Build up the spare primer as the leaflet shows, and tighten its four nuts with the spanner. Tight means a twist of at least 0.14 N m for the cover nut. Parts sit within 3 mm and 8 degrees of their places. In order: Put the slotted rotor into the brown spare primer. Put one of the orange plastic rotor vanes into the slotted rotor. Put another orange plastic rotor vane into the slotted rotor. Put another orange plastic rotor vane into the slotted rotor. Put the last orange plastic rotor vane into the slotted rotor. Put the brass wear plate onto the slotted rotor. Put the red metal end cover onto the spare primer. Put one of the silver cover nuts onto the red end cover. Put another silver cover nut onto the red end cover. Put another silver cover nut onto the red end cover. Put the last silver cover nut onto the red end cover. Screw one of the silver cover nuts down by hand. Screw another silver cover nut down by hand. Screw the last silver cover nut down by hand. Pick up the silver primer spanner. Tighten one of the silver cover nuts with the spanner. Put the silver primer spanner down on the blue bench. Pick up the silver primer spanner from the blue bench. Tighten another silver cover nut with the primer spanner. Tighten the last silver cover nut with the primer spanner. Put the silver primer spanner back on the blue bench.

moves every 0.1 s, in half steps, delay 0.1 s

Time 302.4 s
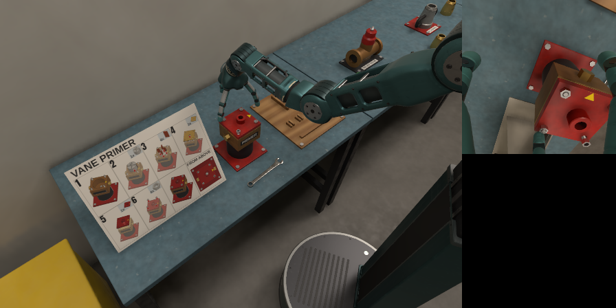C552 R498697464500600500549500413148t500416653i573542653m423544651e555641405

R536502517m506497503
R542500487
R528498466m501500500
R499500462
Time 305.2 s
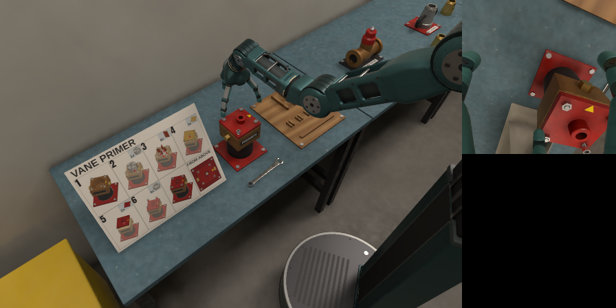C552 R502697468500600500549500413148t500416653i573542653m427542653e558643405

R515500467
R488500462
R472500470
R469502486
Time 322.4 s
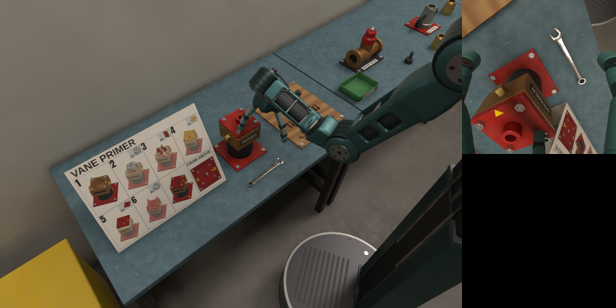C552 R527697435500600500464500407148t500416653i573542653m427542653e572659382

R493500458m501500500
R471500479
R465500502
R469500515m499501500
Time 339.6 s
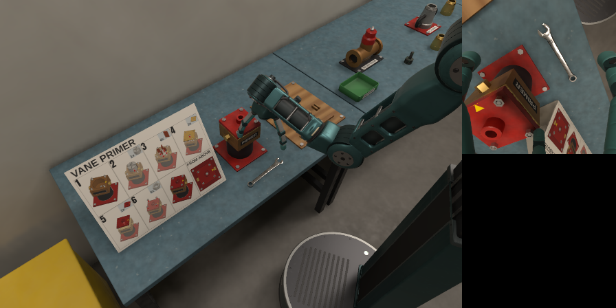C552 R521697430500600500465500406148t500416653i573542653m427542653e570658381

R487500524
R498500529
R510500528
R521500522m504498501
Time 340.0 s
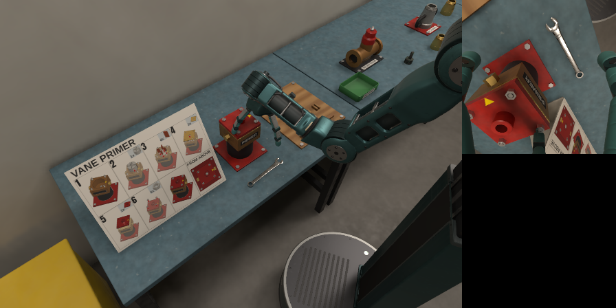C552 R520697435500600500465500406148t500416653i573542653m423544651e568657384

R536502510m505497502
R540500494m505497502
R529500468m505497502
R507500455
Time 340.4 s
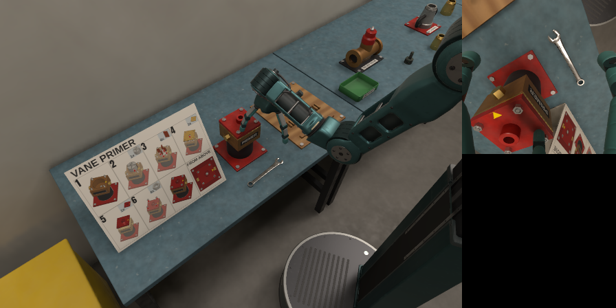C552 R527697434500600500464500407148t500416653i573542653m428542653e573659382

R481500466m500500499
R464500490m498501500
R465500509
R473500519m499501500
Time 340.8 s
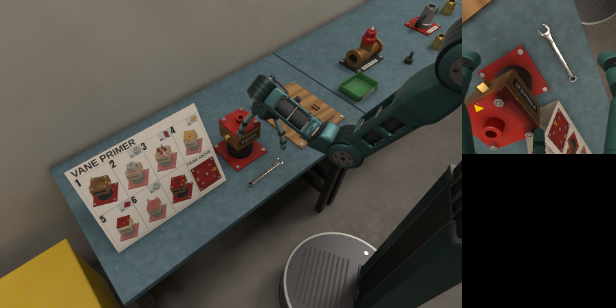C552 R522697430500600500464500407148t500416653i573542653m427542653e570658381

R487500524
R500500528
R512500526
R520500520
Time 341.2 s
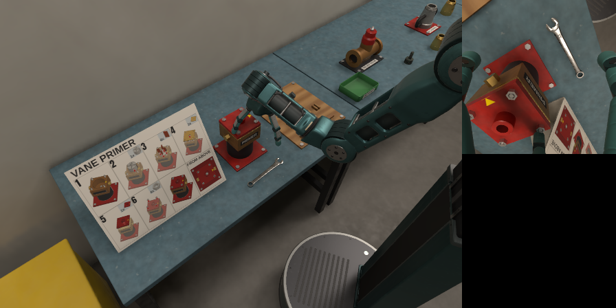C552 R521697435500600500465500406148t500416653i573542653m423544651e568657384

R535500508m505497502
R540500494m506497502
R528502471
R506500453m502499501
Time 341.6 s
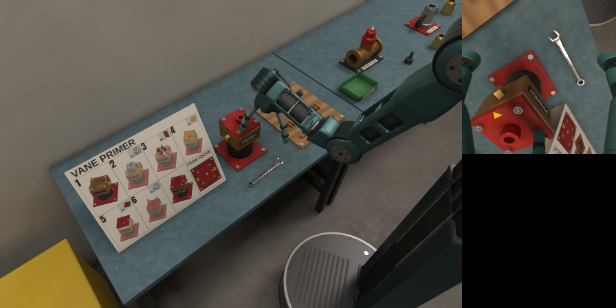C552 R527697434500600500464500407148t500416653i573542653m428542652e573659382

R481500465
R464500490m499501500
R466500511
R473500520
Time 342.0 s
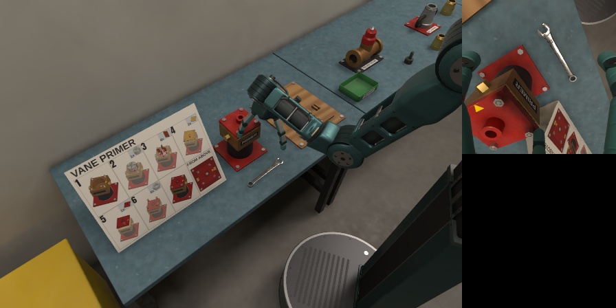C552 R522697430500600500464500407148t500416653i573542653m428541653e570658381

R486500524
R498500529m499500500
R510500526
R521500522m503498502
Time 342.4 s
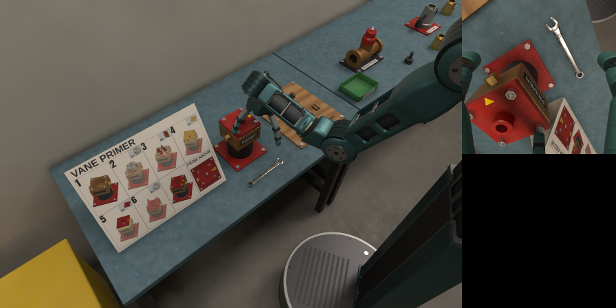C552 R520697435500600500465500406148t500416653i573542653m423544651e568657384

R536500510m505497502
R540500494
R527500469m505497502
R505500456m502499501
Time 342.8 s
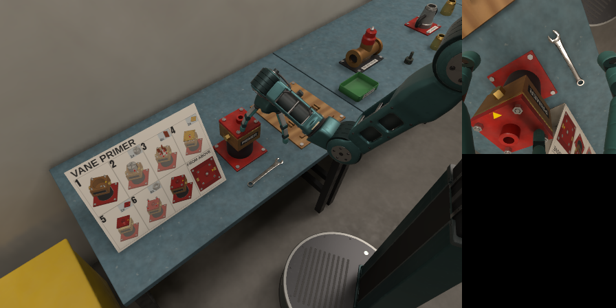C552 R527697434500600500464500407148t500416653i573542653m428542653e573659382

R481500466m499500500
R464500490
R465500509
R473500519
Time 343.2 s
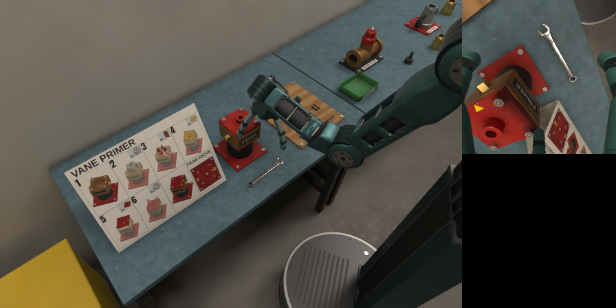C552 R522697430500600500464500407148t500416653i573542653m428542653e570658381

R487500524
R498500530m499500499
R510500528
R521500522m504498501
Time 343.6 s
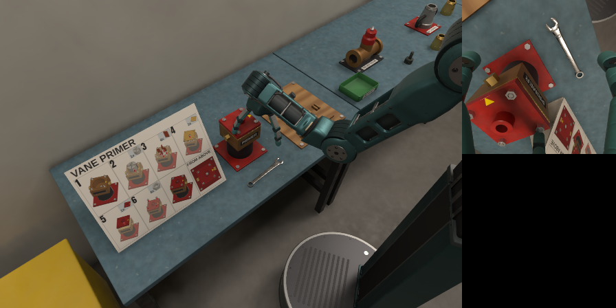C552 R521697435500600500465500406148t500416653i573542653m423544651e568657384

R533502509m505497502
R540500494
R528500471m504498502
R509500454m501500501
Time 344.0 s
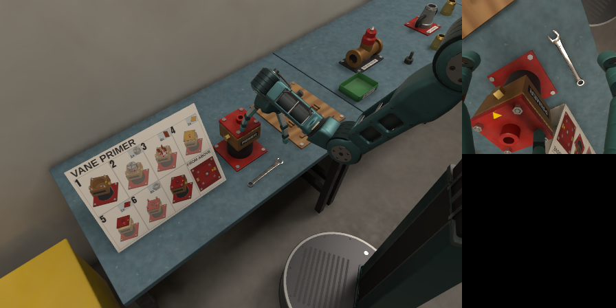C552 R528697434500600500464500407148t500416653i573542653m428542652e573659382

R498500467m499500500
hold
R498500501
hold
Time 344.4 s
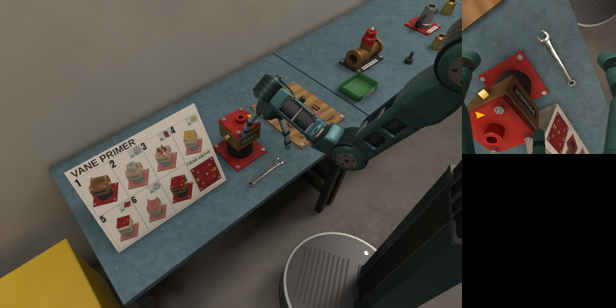C552 R527697429500600500464500407148t500416653i573542653m427542653e574660379

R498500501
R483500500
R467500502
R465500509
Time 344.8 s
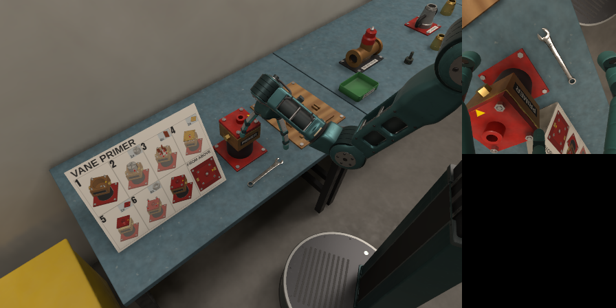C552 R524697430500600500464500407148t500416653i573542653m427542653e571659380

R472500517
R486500524
R498500530
R512500527
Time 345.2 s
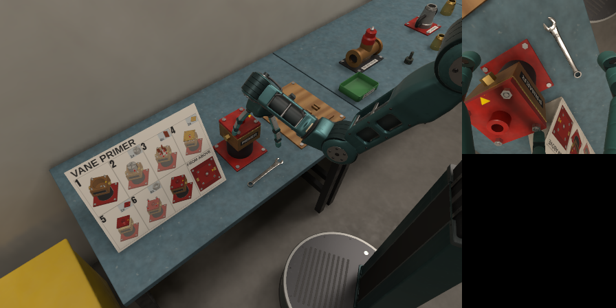C552 R520697433500600500465500406148t500416653i573542653m424544651e568657383

R523500521
R535500508m504498502
R538500493
R525500469m503498502
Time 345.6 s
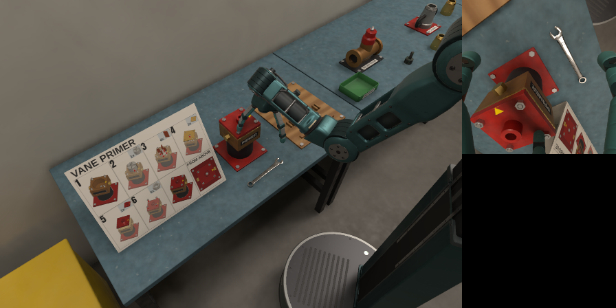C552 R526697436500600500464500407148t500416653i573542653m427542652e572659383

R505500456m501499501
R479500467m500500499
R462500489m499500499
R463500509
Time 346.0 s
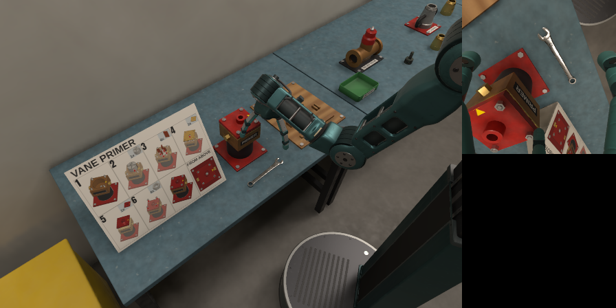C552 R523697429500600500464500407148t500416653i573542653m428542653e571659380

R475500520
R489500523
R499500526
R503500526
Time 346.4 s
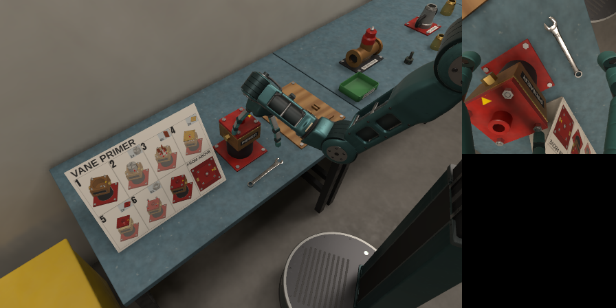C552 R520697434500600500465500407148t500416653i573542653m425543651e568657383

R509500524m503498502
R521500518
R531500510
R537500491
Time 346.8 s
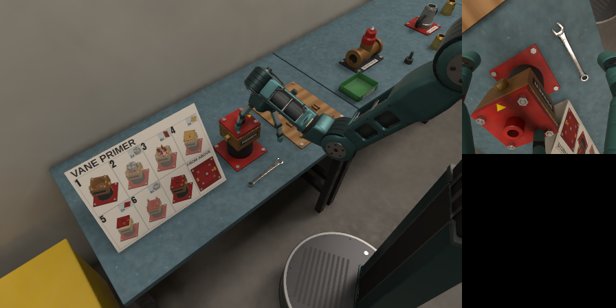C552 R524697438500600500464500407148t500416653i573542653m427542653e570657384

R532500471
R515500460
R494500460m500500499
R472500476
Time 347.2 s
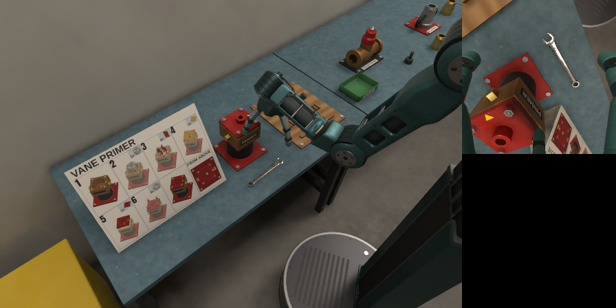C552 R527697431500600500464500407148t500416653i573542653m428542653e574660380

R459502494m499500500
R465500509
R477500519
R489500523
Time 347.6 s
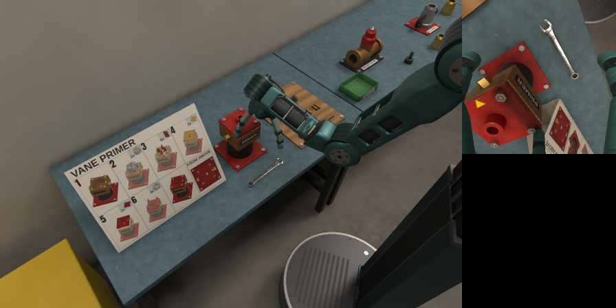C552 R520697431500600500465500406148t500416653i573542653m425543652e569658382

R496500525
R503500525m503498501
R509500524
R522500520m503498501
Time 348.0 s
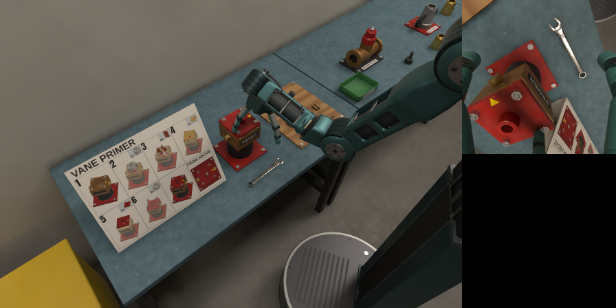C552 R521697436500600500464500407148t500416653i573542653m427542652e567657385

R531500510
R537500491
R532500471
R515500460
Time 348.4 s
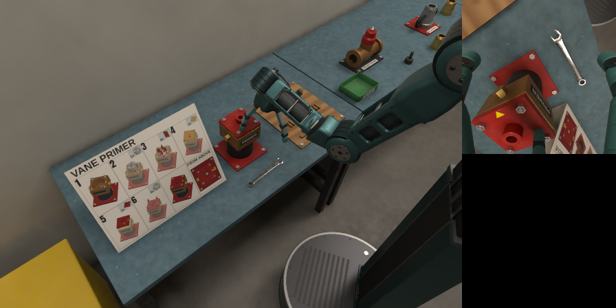C552 R528697435500600500464500407148t500416653i573542653m428542653e573659382

R496500459m500500499
R472500476m499500500
R459502494
R463500509
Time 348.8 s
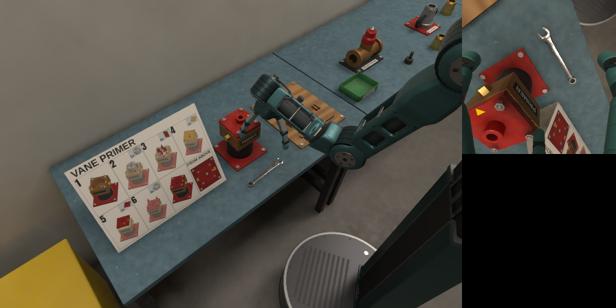C552 R523697429500600500464500407148t500416653i573542653m427542653e571659381

R476500517
R489500523
R499500526
R503500526
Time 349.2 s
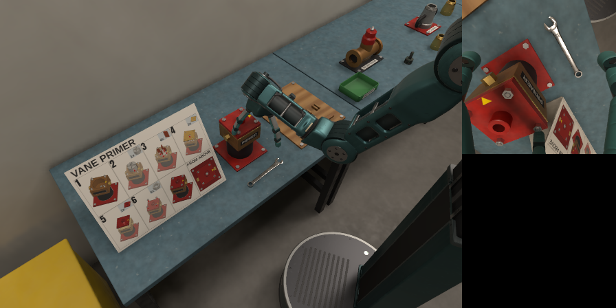C552 R520697434500600500464500407148t500416653i573542653m425543652e568657383

R509500524m503498501
R521500518
R531500510
R537500491
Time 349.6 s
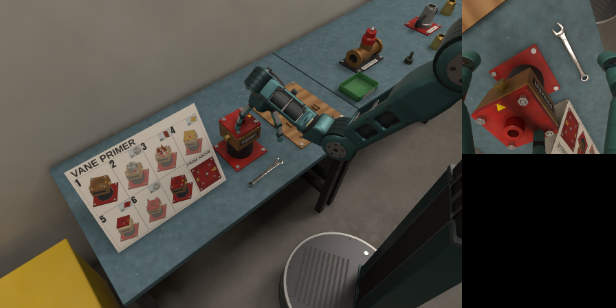C552 R524697438500600500464500407148t500416653i573542653m427542653e570657385

R532500471
R515500460
R498500460m499500500
R493500475
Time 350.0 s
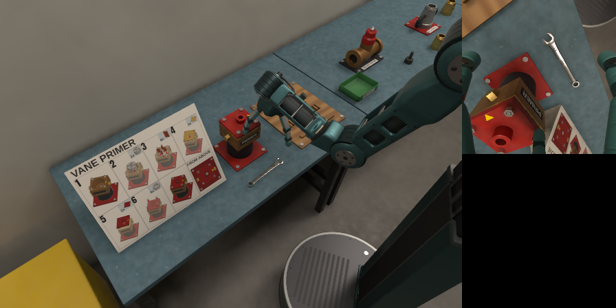C552 R527697430500600500464500407148t500416653i573542653m427542653e574660380

hold
hold
hold
hold
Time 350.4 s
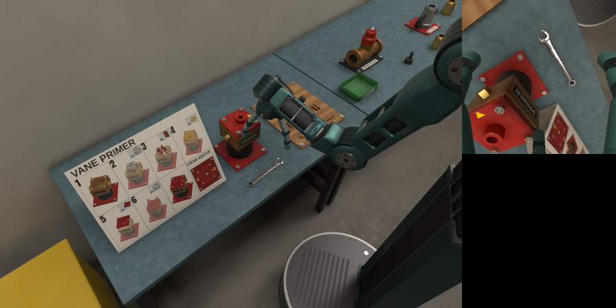C552 R527697430500600500464500407148t500416653i573542653m427542652e574660379

R478500499
R460500500
R462500507
R476500517
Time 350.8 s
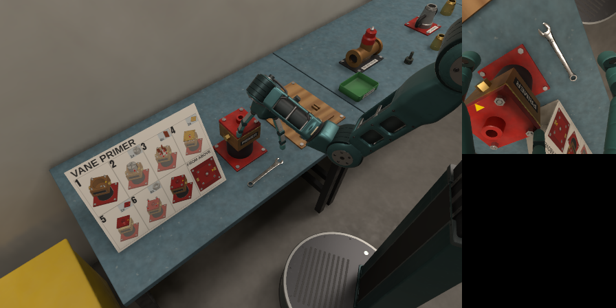C552 R521697430500600500464500407148t500416653i573542653m427542652e569658381

R489500523
R499500526m501499500
R503500526
R509500524m503498501
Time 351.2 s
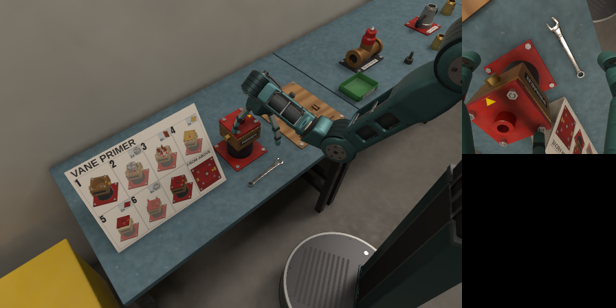C552 R520697435500600500464500407148t500416653i573542653m425543652e567657384

R521502518m503498501
R531500510m501499501
R536500489
R533500469
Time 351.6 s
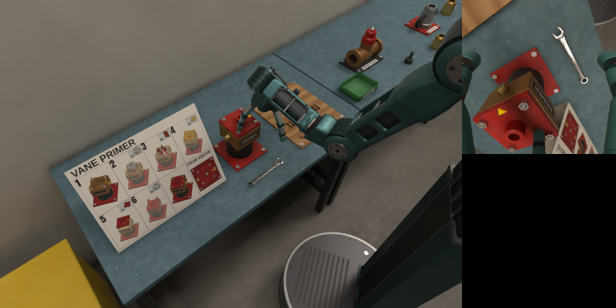C552 R526697437500600500464500407148t500416653i573542653m427542652e571658384

R515500460
R494500462
R472500476
R459500494
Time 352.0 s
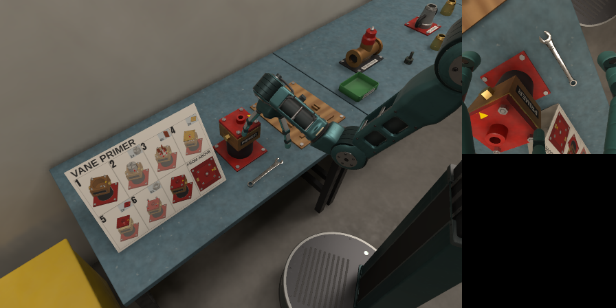C552 R526697429500600500464500407148t500416653i573542653m427542653e573660380

R463500509
R476500517m499500500
R489500523
R497500527
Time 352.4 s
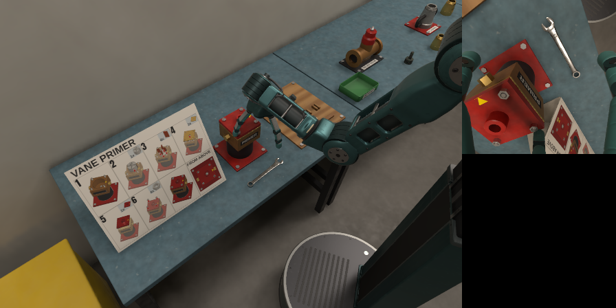C552 R520697433500600500465500406148t500416653i573542653m425543652e568657383

R503500526m502499500
R509500524
R522502520m503498501
R533500509m501499500
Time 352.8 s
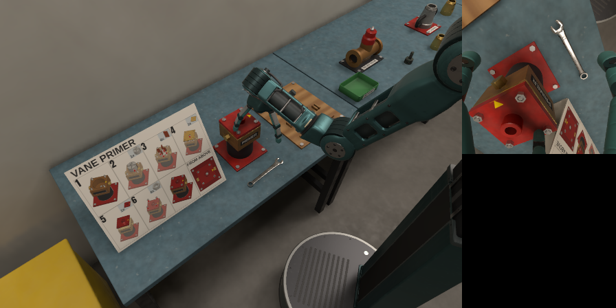C552 R522697437500600500464500407148t500416653i573542653m427542652e568657385

R536500489
R532500471
R515500460
R494500460m499500500
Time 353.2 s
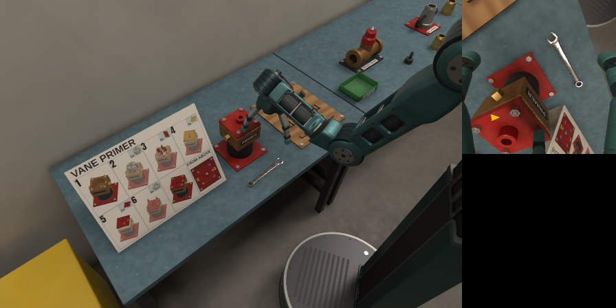C552 R528697433500600500464500407148t500416653i573542653m428542652e574660381

R472500476
R459500494
R465500509
R477500519
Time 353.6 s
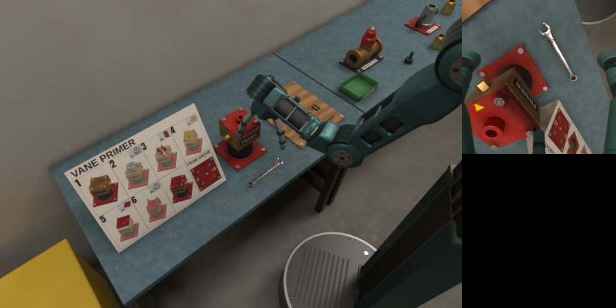C552 R521697430500600500464500407148t500416653i573542653m427542652e570658381

R489500523
R498500524
R503500525m503498502
R509500524
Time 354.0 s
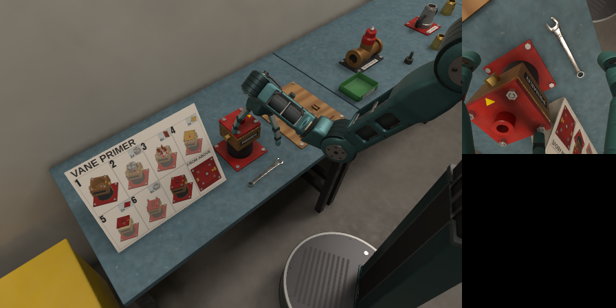C552 R520697435500600500464500407148t500416653i573542653m425543651e567657384

R522500520m504498502
R531500510m502499501
R537500491
R532500471
